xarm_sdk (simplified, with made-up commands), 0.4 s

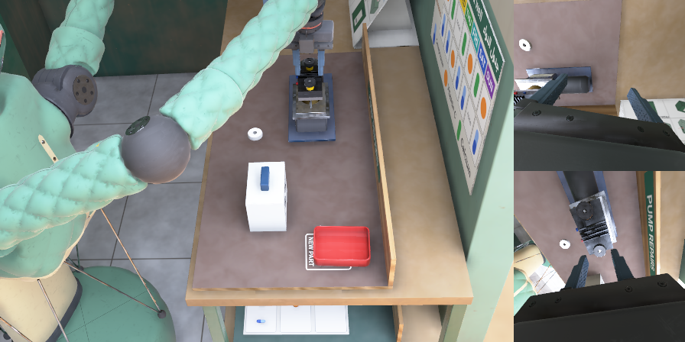R 684 387 220, 0 0 -100, 98 17 0, 42. L 534 619 237, 0 0 -100, 0 100 0, 110. Camera 1005 -724 1125, -27 62 -73, 95 31 -9
right.set_servo_cartesian([683.7, 387.2, 219.7, -179.9, 0.2, 100.0])
right.set_gripper_position(328)
left.set_servo_cartesian([533.6, 619.0, 237.4, -179.9, -0.1, -179.9])
left.set_gripper_position(850)

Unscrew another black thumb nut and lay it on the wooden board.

right.set_servo_cartesian([684.0, 386.9, 209.2, -179.9, 0.2, 100.0])
left.set_servo_cartesian([533.5, 619.1, 237.4, -180.0, 0.0, -179.9])
